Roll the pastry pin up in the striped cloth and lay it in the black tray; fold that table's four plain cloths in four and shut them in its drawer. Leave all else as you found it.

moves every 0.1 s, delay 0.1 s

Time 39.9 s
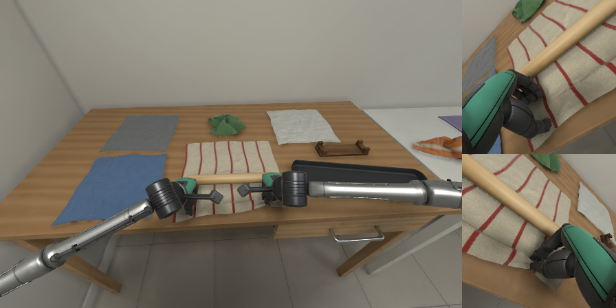C543 R530630337500600500499500600000t515539626i522549625m508549626r487547622l472549609e606555283 L471630334499600503501503400040t515481624i521426626m504426625r488426621l472424609e399588262 E500540

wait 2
Lt501496500i500506500m500504500r500505500l500506500
L500504501t500496500
L500504502499500500500i500506500m500504500l500506500
L499503503t501495500i500506500m500504500r500505500l500505500
L499503503i500506500m500504500l500505500
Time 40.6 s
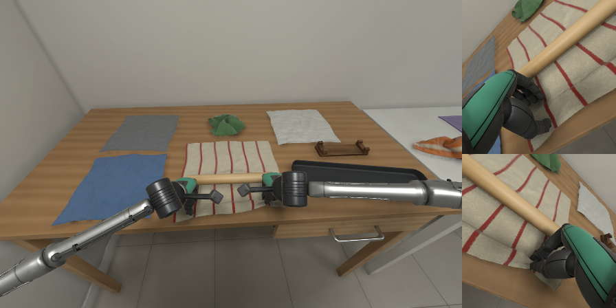C543 R530630337500600500499500600000t515539626i522549625m508549626r487547622l472549609e606555283 L471630335499600502501502400033t514479624i521432626m504430625r488431621l472430609e399588263 E500540

L500504502t500496500i500506500m500504500r500504500l500505500
L500504502t500496500i500507499m500504500r500504500l500505500
Lt500495500i500507499m500504500r500504500l501505500
L499503502i500506499m500504500r500504500l501505500
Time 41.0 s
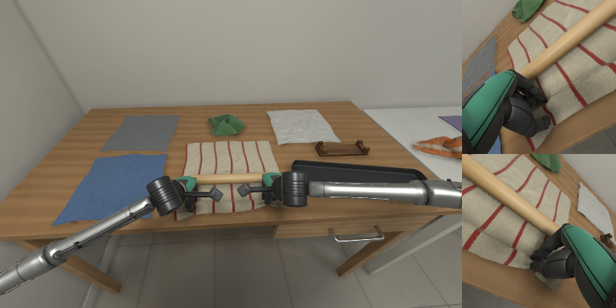C543 R530630337500600500499500600000t515539626i522549625m508549626r487547622l472549609e606555283 L471630336499600502501502400024t515476624i521439626m504436625r488436621l472437609e400588263 E500540

L499503503t500494500i500505500m500504500r500505500l500505500
L500503504t500494500m500504500l500504500
L500503503t500493500i500504500m500504500r500505500l500505500
L499504503t501493500i500505500m499505500r500505500l500505500
